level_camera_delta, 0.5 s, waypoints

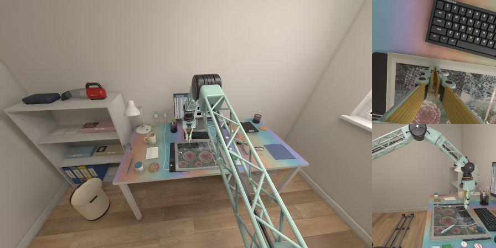R 24 811 941, 0 100 -1, 99 0 10, 1. Base. Camera 1605, 0 55 83, 100 0 0

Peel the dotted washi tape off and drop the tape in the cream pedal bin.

R537481532501500500503 B500500500
